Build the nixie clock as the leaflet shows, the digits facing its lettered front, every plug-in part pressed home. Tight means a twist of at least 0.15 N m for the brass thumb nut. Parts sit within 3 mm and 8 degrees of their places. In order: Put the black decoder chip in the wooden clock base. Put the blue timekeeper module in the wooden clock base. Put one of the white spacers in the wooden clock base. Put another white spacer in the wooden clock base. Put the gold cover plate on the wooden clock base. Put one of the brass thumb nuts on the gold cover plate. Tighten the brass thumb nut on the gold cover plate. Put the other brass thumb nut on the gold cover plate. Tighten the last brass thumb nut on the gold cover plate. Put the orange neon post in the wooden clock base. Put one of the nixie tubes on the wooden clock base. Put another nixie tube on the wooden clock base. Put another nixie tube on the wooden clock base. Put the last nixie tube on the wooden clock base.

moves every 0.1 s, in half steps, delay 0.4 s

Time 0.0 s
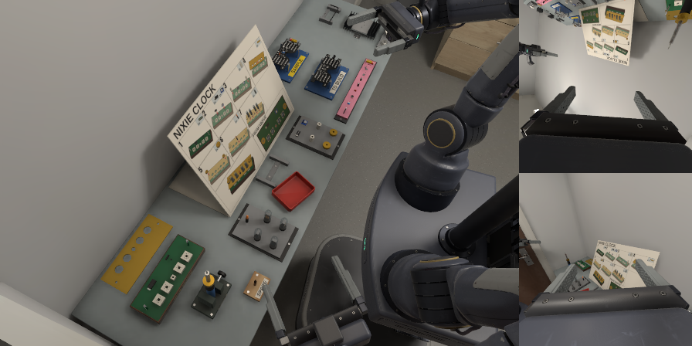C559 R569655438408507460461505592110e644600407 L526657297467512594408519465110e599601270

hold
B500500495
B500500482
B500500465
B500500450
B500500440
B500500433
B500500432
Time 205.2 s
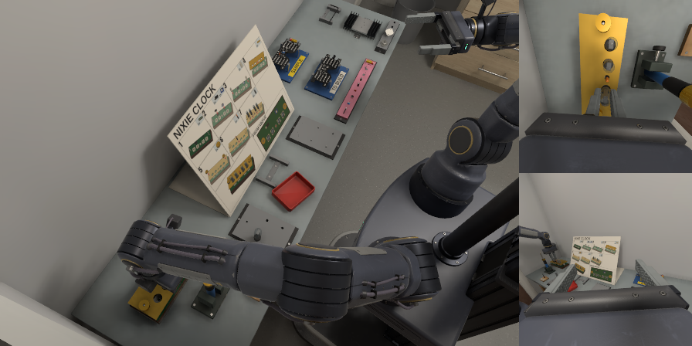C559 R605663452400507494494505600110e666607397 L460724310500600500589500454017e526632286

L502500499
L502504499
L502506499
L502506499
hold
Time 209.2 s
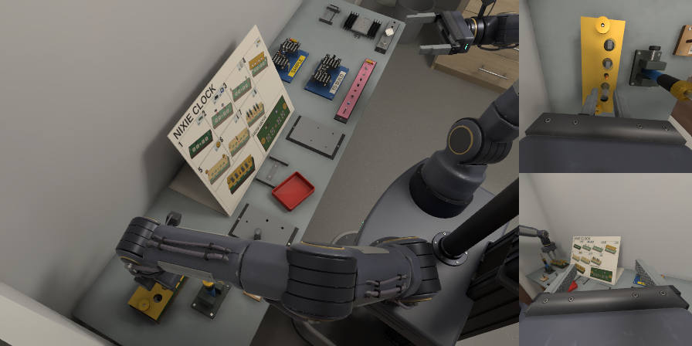C559 R605663452400507494494505600110e666607397 L460716310500600500589500454028e529629287

L553494532500416500500
L558498536499406498500
L560498537500402500500
L559498535500402500500
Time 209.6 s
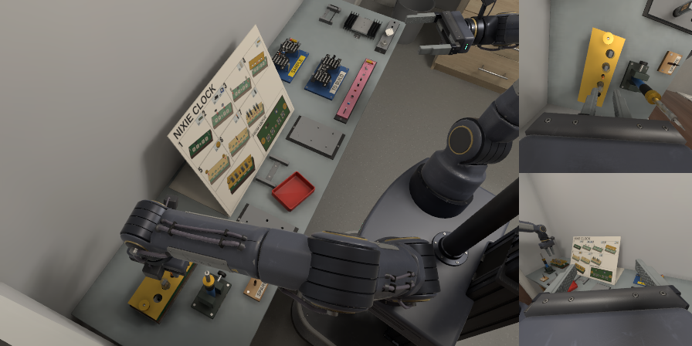C559 R606663452400507494494505600110e666607397 L466709314500600500599500486028e535623289

L557498534500402500500
L558500536502400499500
L558498536502400499500
L560498537500400500500
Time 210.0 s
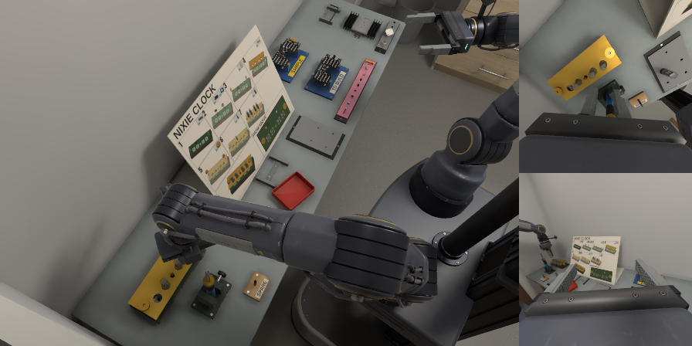C559 R606663452400507494494505600110e666607397 L478708322500600500585500553028e543617291

L560498537500400500500
L558500536502400499500
L557498534502400499500
L558500536501402497500
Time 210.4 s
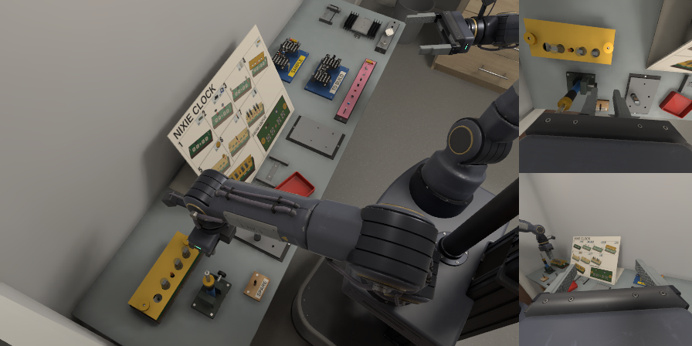C559 R606663452400507494494505600110e666607397 L491708330499600500528500596028e550614293

L557506534500404500500
L552516530500408500500
L541532523500420500500
L528546516502436499500
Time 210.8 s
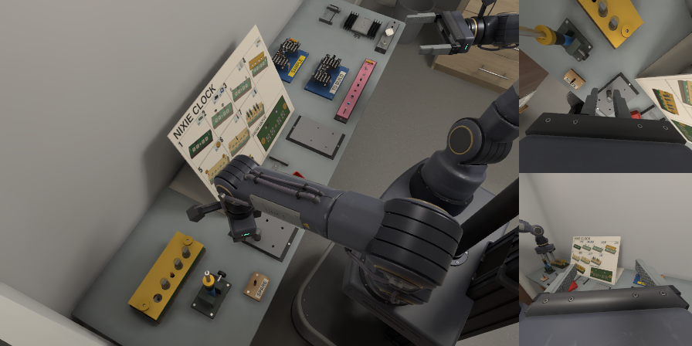C559 R606663452400507494494505600110e666607397 L503708337500600500457500590028e555611293

L515546510502460499500
L506536503500480500500e477508509
L503520501500494500500
L502506499500498500500
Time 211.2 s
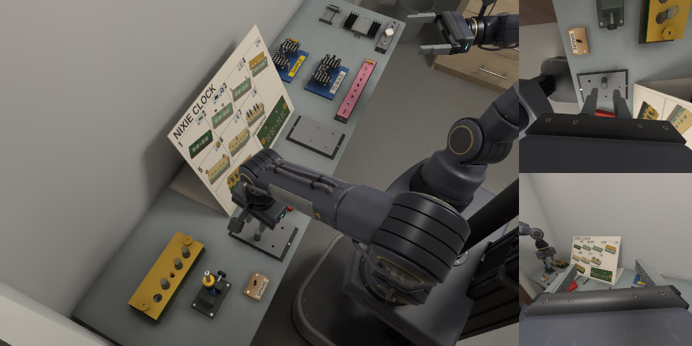C559 R606663452400507494494505600110e666607397 L511715343500600500415500552028e554611295

L502498499
hold
hold
hold
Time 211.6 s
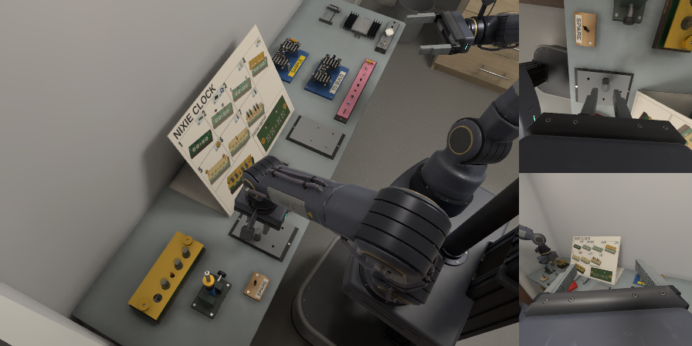C559 R606663452400507494494505600110e666607397 L512720343500600500410500544028e551612297

L501500497
hold
hold
L500500500
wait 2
L502516499500502500500
L500534500
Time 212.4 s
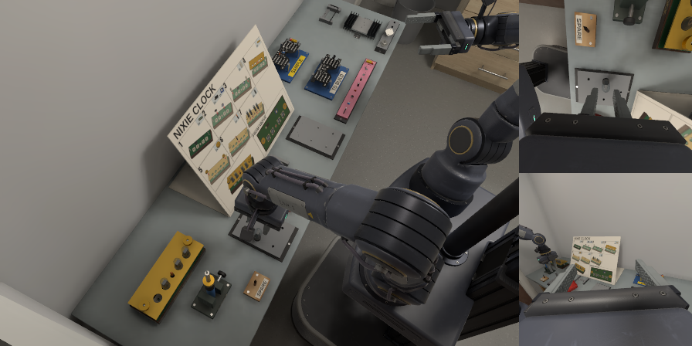C559 R606663452400507494494505600110e666607397 L512720343500600500410500544028e551612297

L500544500500502500500
L499544498
L501536497
L502526499
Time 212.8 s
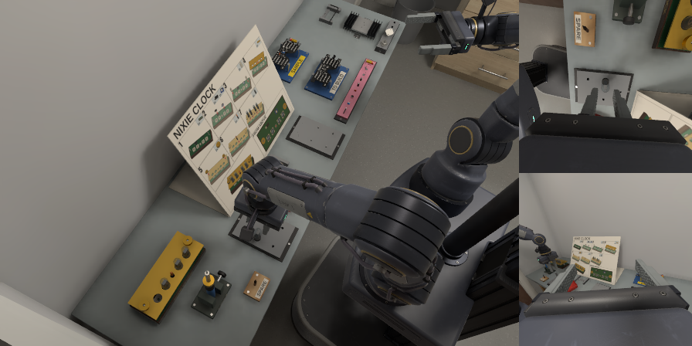C559 R606663452400507494494505600110e666607397 L512722343500600500411500545028e549613298

L502514499
hold
hold
hold
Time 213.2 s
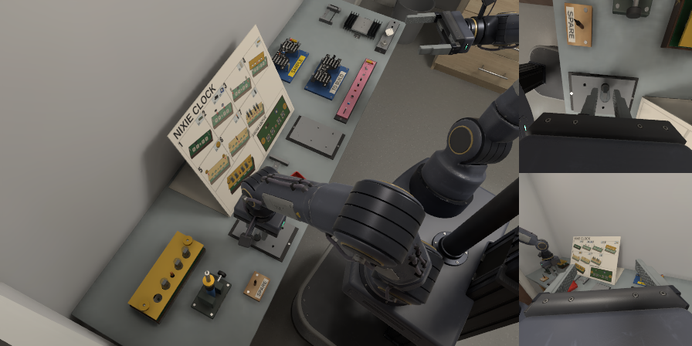C559 R606663452400507494494505600110e666607397 L512731343500600500411500545028e544615301

L502498499500500500472
hold
hold
hold
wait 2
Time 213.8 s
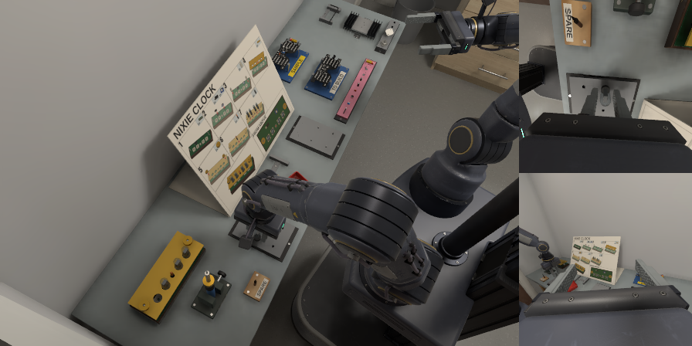C559 R606663452400507494494505600110e666607397 L512732343500600500411500545028e544615302

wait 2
L500486500
L499472498
L499456498500506500500
L498446497500516500500
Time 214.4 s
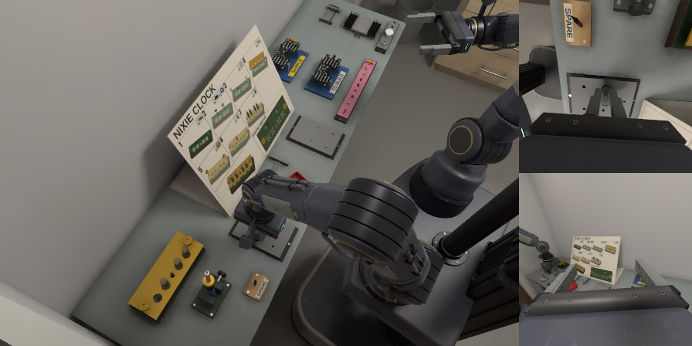C559 R606663452400507494494505600110e666607397 L512732343500600500411500545017e544615302

L490432490500538500500
L480420481500564500500
L469422474500584500500
L457428465500598500500
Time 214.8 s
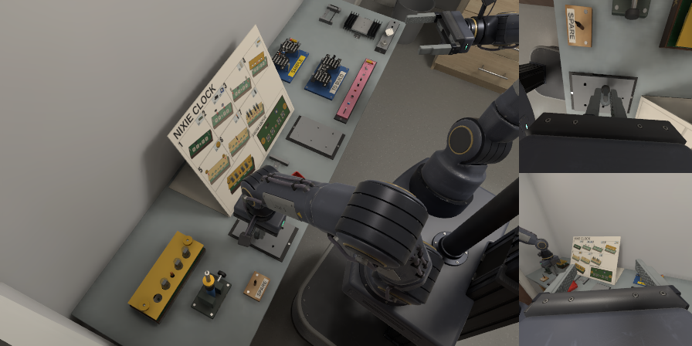C559 R606663452400507494494505600110e666607397 L512724343500600500413500550017e549613298

L446442459500604500500
L438452453500606500500
L434464450499606498500
L430472446498606501500
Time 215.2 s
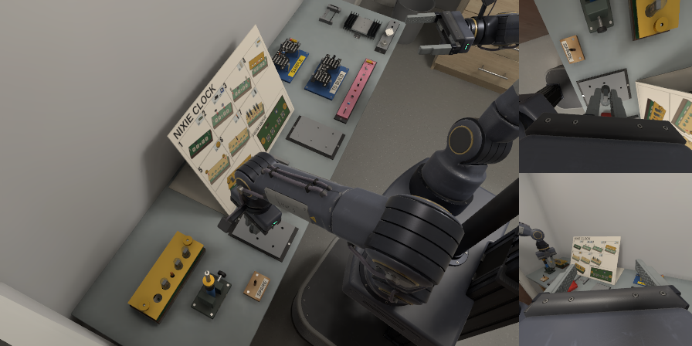C559 R606663452400507494494505600110e666607397 L506710339500600500446500584017e556611292

L428482447498604501500
L428488447500604500500
L427492445500604500500
L429496444501606502500
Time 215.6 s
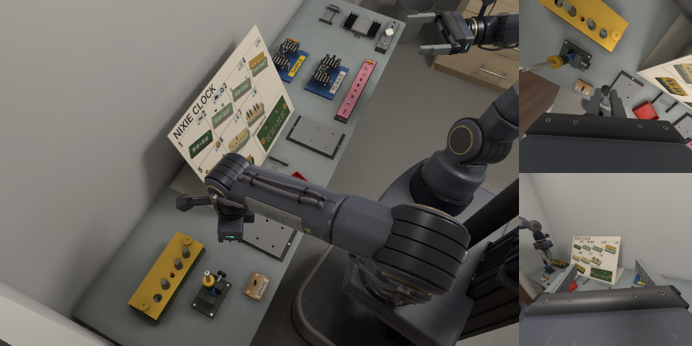C559 R606663452400507494494505600110e666607397 L493700329501600500520500598017e554612291

L430504446499606503500
L430510446499604503500e450536485
L431524448501604502500
L440536452500596500500
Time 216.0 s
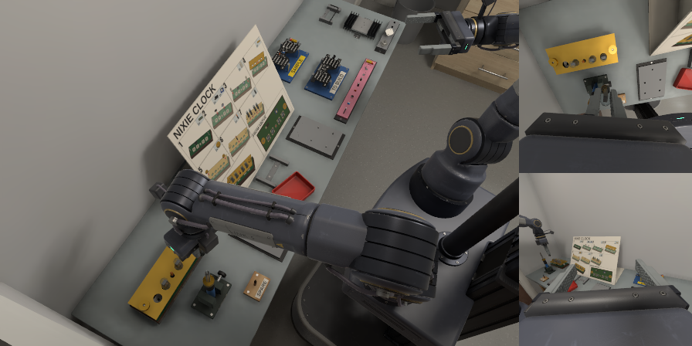C559 R606663452400507494494505600110e666607397 L475698316501600500587499549017e545616291

L455552466498576501500
L470566476499554503500
L486572487501530502500
L497572495
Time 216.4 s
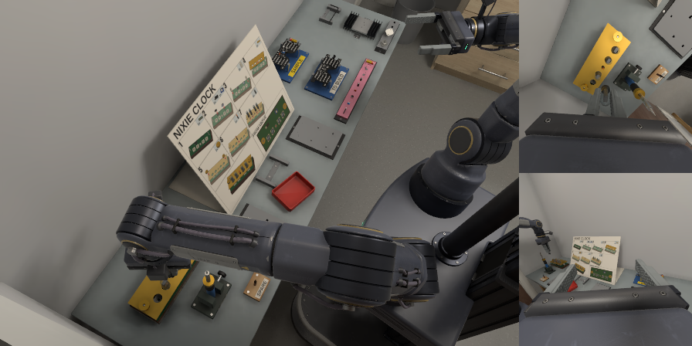C559 R606663452400507494494505600110e666607397 L462702307501600500599499486017e534625288

L502554499
L502532499
L503512501
L503502501
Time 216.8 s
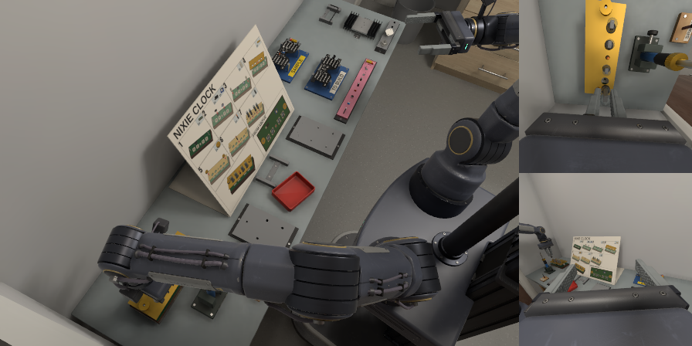C559 R605663452400507494494505600110e666607397 L456716302500600500589500454017e527632286

hold
hold
hold
hold
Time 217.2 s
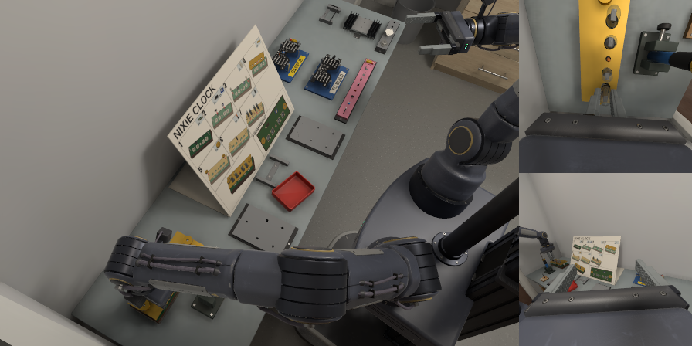C559 R605663452400507494494505600110e666607397 L456723302500600500589500454017e526633286

L503496501
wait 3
L502502499
L503508501
L503512501
L503510501
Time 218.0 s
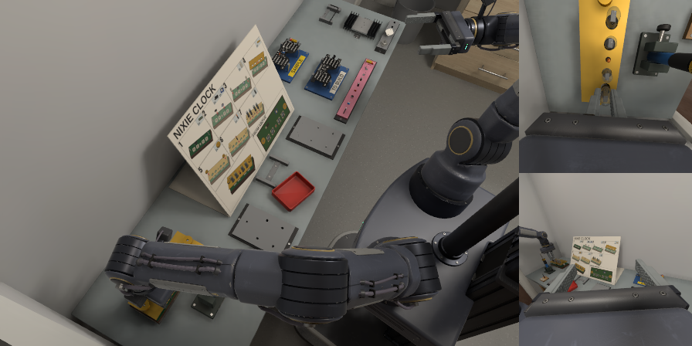C559 R605663452400507494494505600110e666607397 L456722303500600500589500454017e526633286

L502506499
hold
hold
hold
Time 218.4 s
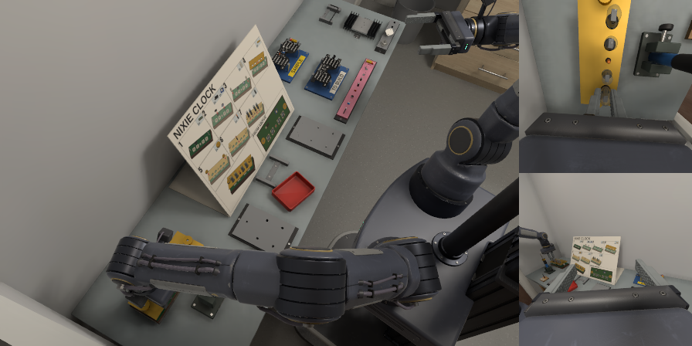C559 R605663452400507494494505600110e666607397 L456724303500600500589500454017e525633286

L502500499500502500500
L502502499
L503504501
L503506501
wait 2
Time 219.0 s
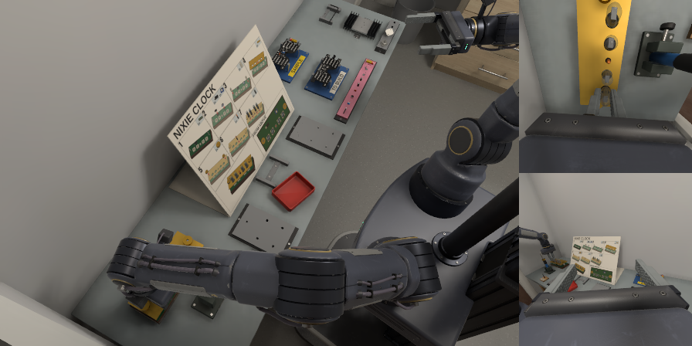C559 R605663452400507494494505600110e666607397 L456725303500600500588500453017e525634286

hold
L502500499
L502504499
L502508499
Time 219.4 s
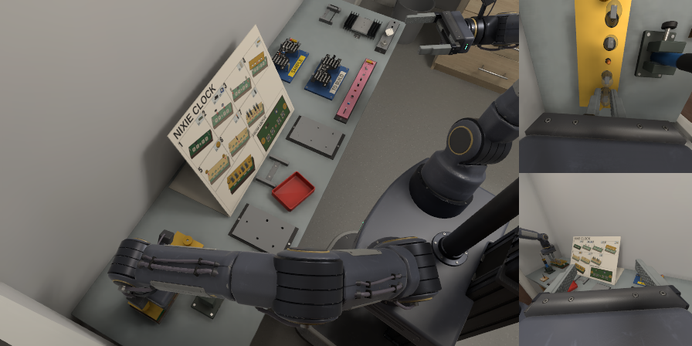C559 R605663452400507494494505600110e666607397 L456726303500600500588500453017e525634286

L502510499
L502514499
L502516499
L502518499500500500500
hold
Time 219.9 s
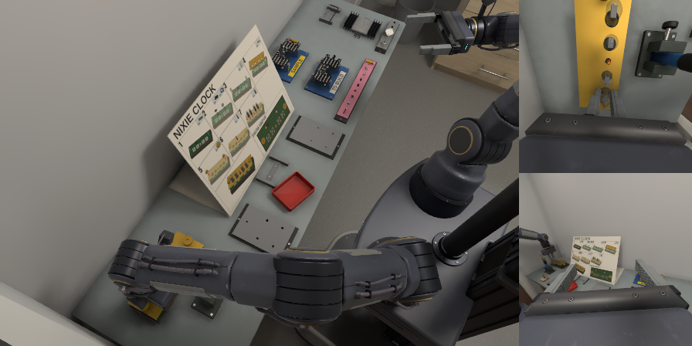C559 R606663452400507494494505600110e666607397 L456727303500600500588500453017e524634286

hold
L503510501
L503506501
L503500501
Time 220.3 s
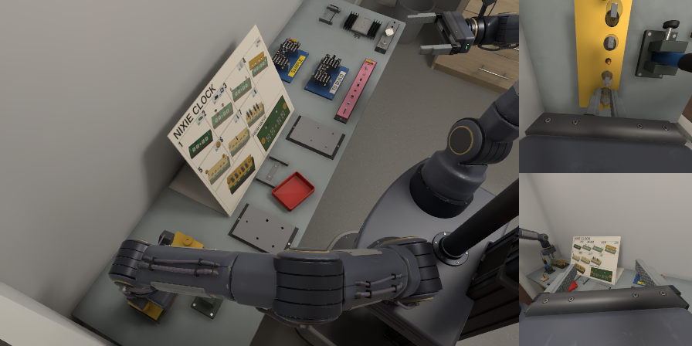C559 R606663452400507494494505600110e666607397 L456727303500600500588500453017e524635286

L503496501
L503494501
hold
hold
hold
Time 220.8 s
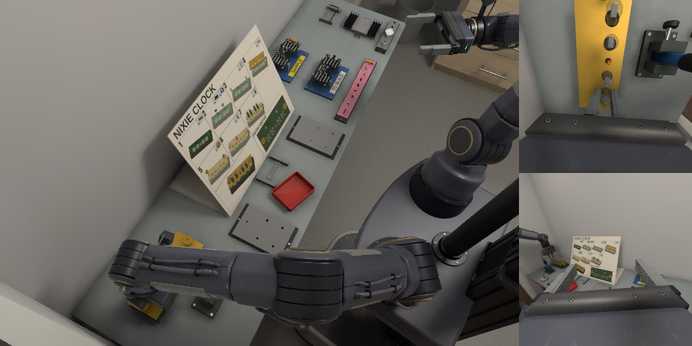C559 R605663452400507494494505600110e666608397 L456727303500600500588500453017e525634286

L502494499500500500511
hold
hold
hold
L503498501
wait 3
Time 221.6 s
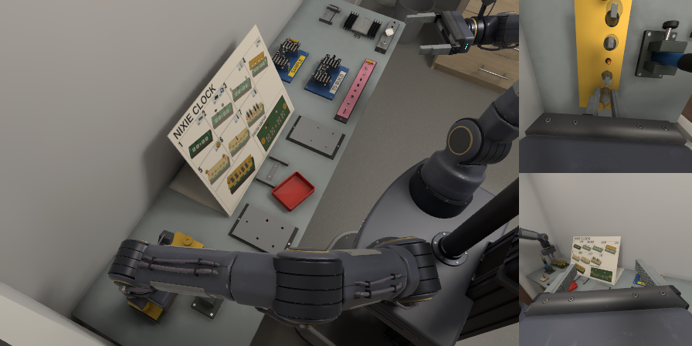C559 R606663452400507494494505600110e666607397 L456726303500600500588500453028e525634286

hold
L502482499
L502464499
L503440501
L505428501500498500500
L511428507503488501500
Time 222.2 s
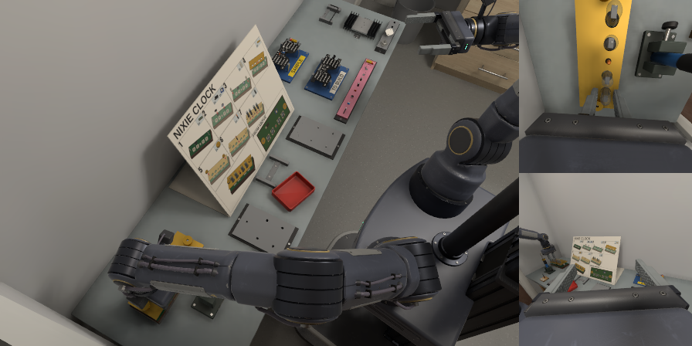C559 R605663452400507494494505600110e666607397 L456726303500600500588500453028e525634286

L521440513506478499500
L536460526509468499500
L548478535512460500500
L565490548515446503500
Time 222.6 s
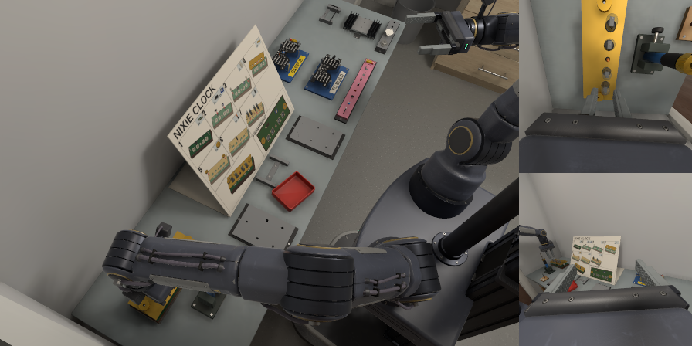C559 R605663452400507494494505600110e666607397 L456714303500600500589500454028e530629287

L576494560518434503500
L586496568520426507500
L591498570519420510500
L590498568518420511500
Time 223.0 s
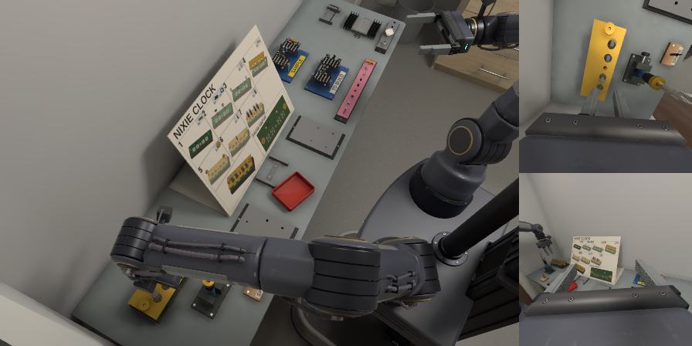C559 R605663452400507494494505600110e666607397 L464706309499600508598503480028e539621287

L583496563516426512500
L577498557514432513500
L570498550511440512500
L555500540508456509500
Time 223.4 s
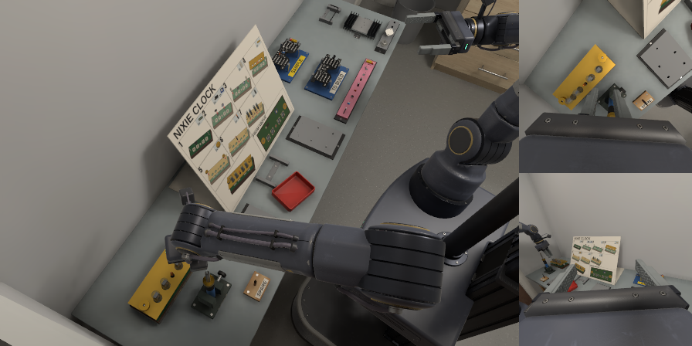C559 R606663452400507494494505600110e666607397 L482706324485597517593508535028e557612287

L543504531504470507500
L526512517502484503500
L515520510501492502500
L506516503
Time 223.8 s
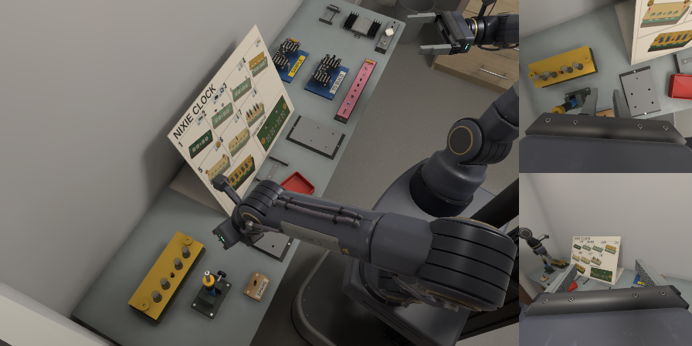C559 R606663452400507494494505600110e666607397 L498706335468594515567511573028e569609286

L503508501
hold
hold
hold
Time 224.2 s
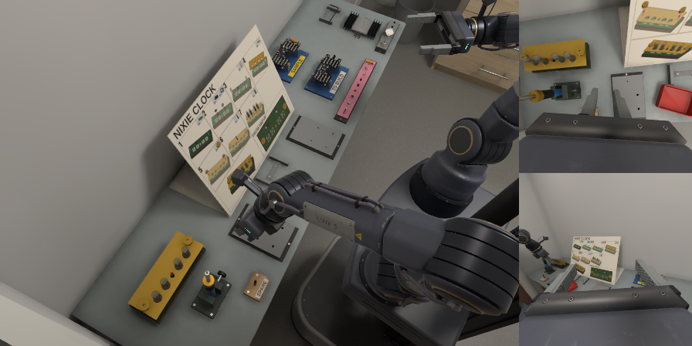C559 R606663452400507494494505600110e666607397 L503709339464592512559512580028e569609286

hold
L499500498
hold
hold
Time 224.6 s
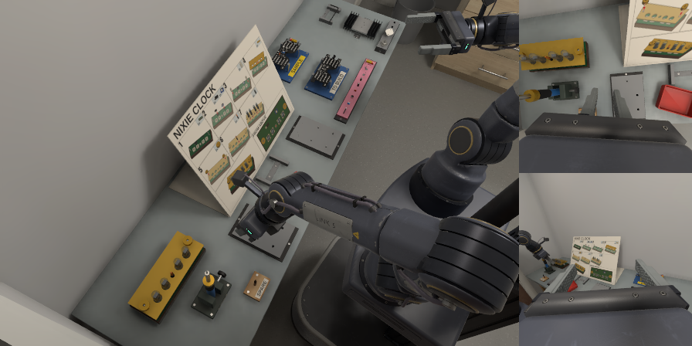C559 R606663452400507494494505600110e666607397 L503709339464593513559512580028e568609286

hold
hold
hold
hold
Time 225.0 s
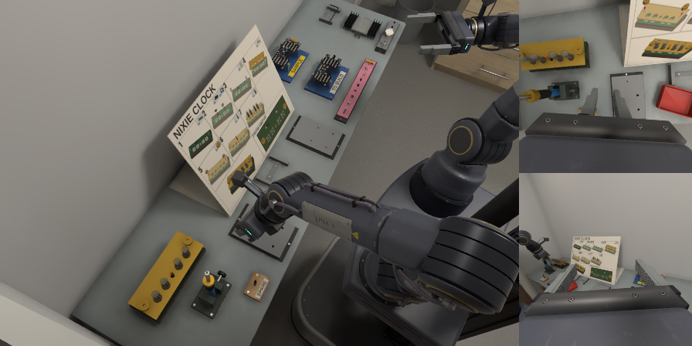C559 R606663452400507494494505600110e666607397 L503709339464593512559512580028e568610286

hold
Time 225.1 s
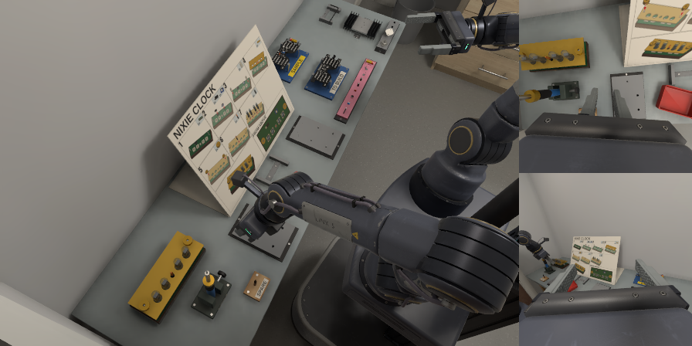C559 R606663452400507494494505600110e666607397 L503709339464593512559512580028e568610286

hold
hold
hold
hold
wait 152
done
